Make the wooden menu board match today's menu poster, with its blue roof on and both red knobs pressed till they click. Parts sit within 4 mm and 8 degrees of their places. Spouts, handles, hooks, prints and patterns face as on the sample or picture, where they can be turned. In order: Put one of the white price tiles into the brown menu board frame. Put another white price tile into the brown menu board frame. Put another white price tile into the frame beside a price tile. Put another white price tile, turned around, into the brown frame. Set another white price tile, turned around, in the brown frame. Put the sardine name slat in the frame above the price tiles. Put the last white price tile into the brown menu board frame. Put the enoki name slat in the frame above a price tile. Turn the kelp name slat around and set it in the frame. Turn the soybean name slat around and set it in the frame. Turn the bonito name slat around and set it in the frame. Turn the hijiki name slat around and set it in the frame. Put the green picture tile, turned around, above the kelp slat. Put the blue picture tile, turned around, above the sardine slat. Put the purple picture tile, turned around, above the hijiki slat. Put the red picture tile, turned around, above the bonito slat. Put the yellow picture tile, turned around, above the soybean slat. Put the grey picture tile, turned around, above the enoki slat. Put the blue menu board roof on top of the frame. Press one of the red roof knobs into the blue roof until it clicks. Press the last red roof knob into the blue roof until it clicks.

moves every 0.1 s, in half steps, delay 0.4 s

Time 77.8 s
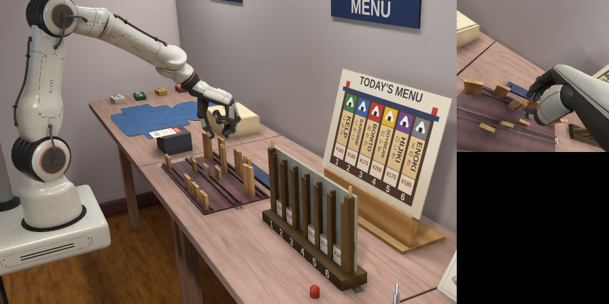C521 R484643678501600500597499526027t521542677i534590678m509590677r486557594l469556584e390532596

R500532500t500499500i499500500m500499500r500500501l501500500
R498530499i500501500r500500502
R498526499t499498502i501499501m500499501r500500502
R499516497t500503501i501496501m500496501
R499506497t500505500i500495500m500495500
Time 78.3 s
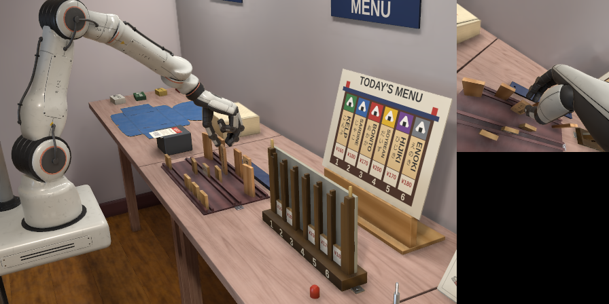C521 R487653681501600500596499527015t522550675i533586677m509587677r486557591l470556583e395535602

R499500497t500506500i500493500m500494500
Rt500505500i500493500m500495500
Rt500505500i500494500m500495500
Rt500502499i499497499m500499499
R499496497t501508497i499496498m499497498r500500499l500500499
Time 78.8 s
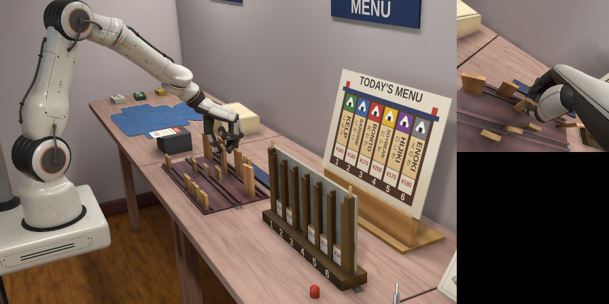C521 R487659681501600500596499527012t521550677i534583678m509583678r486557594l470556584e397537604

R500476496t501514495i498494497m499495497r500500496l500500496
R500452491t502517494i498492497m499493497r500500496l501500496
R506436464t502516495r500500496l501501496
R513434436500498500500r500500496l501501496
R519438417502496501500r500500496
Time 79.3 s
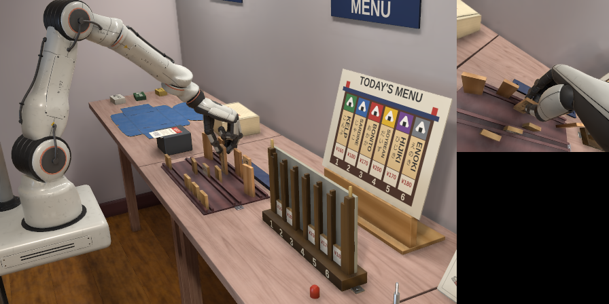C521 R487658681501600500596499527006t521552677i534579679m509580678r486557593l470556584e397537604

R521446409r500501496l500501497
R522448403500498500500r500501496l500501497
R523448405498496499500
R522448407r499501497l500501497
R523448405497498501500
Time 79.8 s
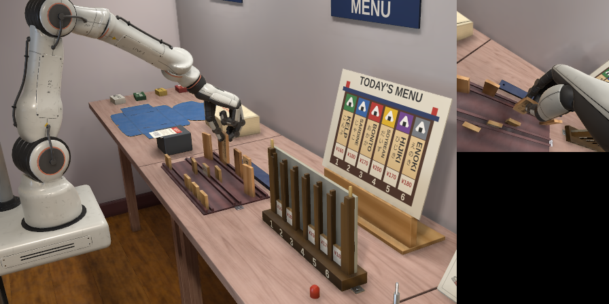C521 R490642667502600501596498528005t521553676i534579678m508580678r486557586l470557577e390532593

R522446403499498502500r499502498l500501498
R523448405500496500500
R523448405498496499500
R523448405i498491497r500502499
R523448405498498499500
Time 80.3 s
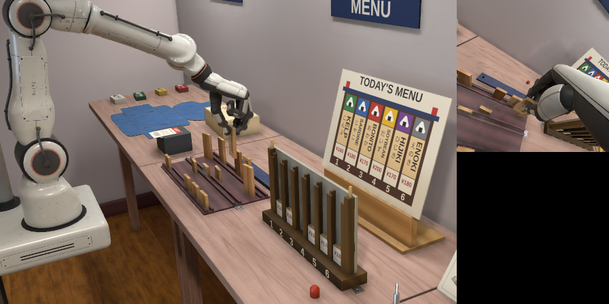C521 R496628641502600501595498531005t521553676i534579678m508580678r486558581l469559573e380529581

R526452404498496499500
R530456405
R535460405497496501500
R542466404
R547472403498498499500
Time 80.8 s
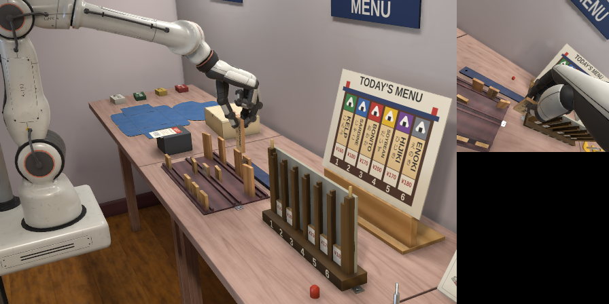C521 R504613613503600501594497534005t521553676i533579678m508580678r486561580l469559572e373528577

R551480405498498499500
R555486409498496499500
R562494418
R562502429
R555508451
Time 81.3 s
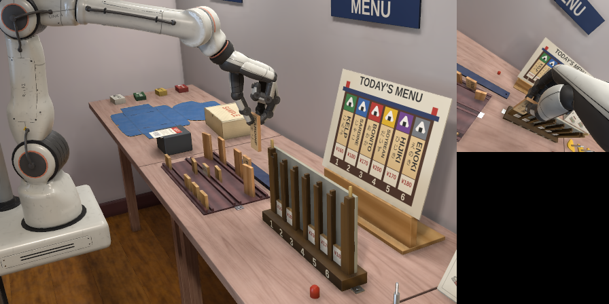C521 R514605589503600501593497536005t521553676i533579678m508580678r486561580l469559572e379529576

R542510471499498497500
R520506488
R504500497
hold
hold
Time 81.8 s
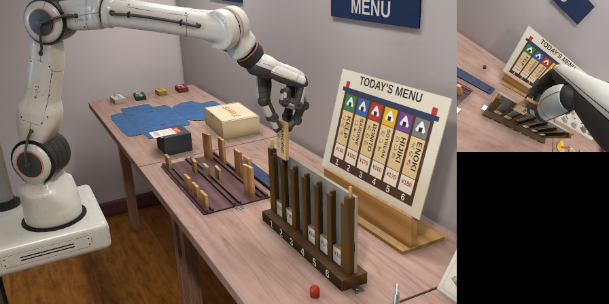C521 R531606570502600501592498539005t521553676i533579678m508580678r486561580l469559572e399533571

hold
hold
R498498503
hold
hold
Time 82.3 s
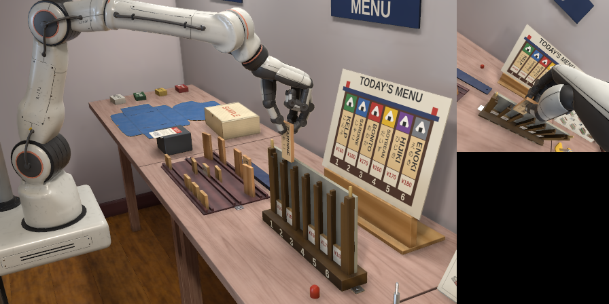C521 R532606570503600501592497539005t521553676i533579678m508580678r486561580l469559572e400533571

R497498501
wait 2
R500502500501504498500
R502504501502506497500
R501506503501504498500
R499508502
R499516502
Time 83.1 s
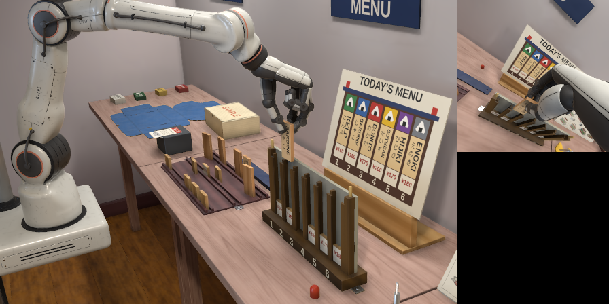C521 R532606570503600500592497539005t521553676i533579678m508580678r486561580l469559572e400533571

R498520499
R498520499
R498516499
R497510501
Rt501514496
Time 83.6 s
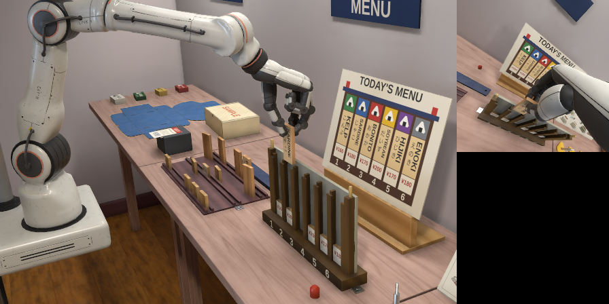C521 R532609571504600501593496536005t521553676i533579678m508580678r486561580l469559572e399533572

hold
hold
R498510499
R498524499
R497534501
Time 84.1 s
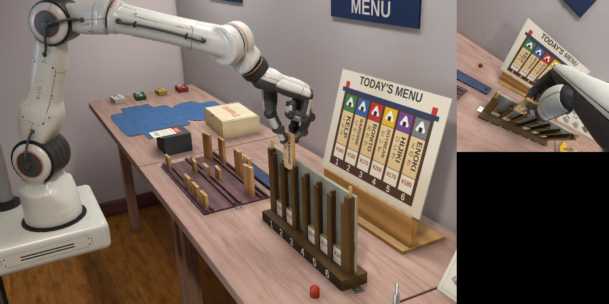C521 R532613571504600501593496536005t521553676i533578678m508580678r486561580l469559572e400533571

R497532501
R497532501
R498528499t501511497i499494498m500494498
R497518501t500504499i500498499m500498499
Rt500499500i500501500m500501500
